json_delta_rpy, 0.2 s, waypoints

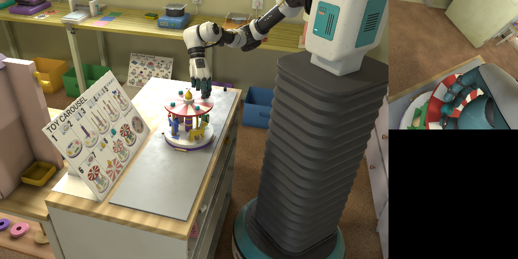R 370 -256 990, 2 3 -100, 29 96 4, 19, tips 16 28 125, 24 62 126, 6 61 125, -11 42 58, -22 41 52. Base. Camera 986 742 1652, -41 -71 -58, -87 50 0

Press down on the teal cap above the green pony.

{"arm": {"position": {"x": 0.0, "y": -0.1, "z": 0.3}, "grip": 0.25, "thumb": {"thumb_x": -0.5, "thumb_y": -0.4, "thumb_z": -0.6}, "index": {"index_x": -0.5, "index_y": 4.7, "index_z": -0.5}, "middle": {"middle_x": 0.0, "middle_y": 5.1, "middle_z": -0.5}, "ring": {"ring_x": 0.5, "ring_y": -2.0, "ring_z": 3.4}, "little": {"little_x": 0.6, "little_y": -1.7, "little_z": 4.7}}}
